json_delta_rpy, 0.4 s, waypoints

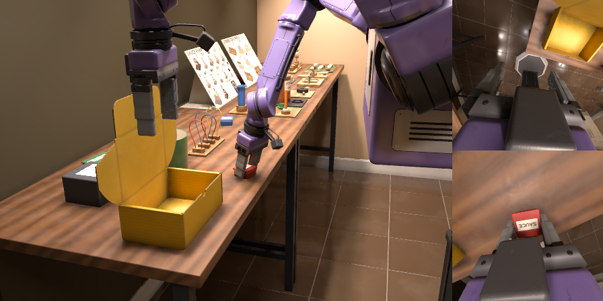R 433 -359 21, 24 -11 -96, -42 -91 0, 52. L 479 139 304, 0 0 -100, 0 -100 0, 94. Base. Camera 174 839 508, 24 -91 -33, -97 -25 -3

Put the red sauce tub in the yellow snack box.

{"right": {"position": {"x": 1.6, "y": 2.6, "z": 28.6}, "rotation": {"roll": 0.8, "pitch": 0.3, "yaw": 0.0}, "grip": 0.52}, "left": {"position": {"x": 0.1, "y": 0.2, "z": -0.1}}}
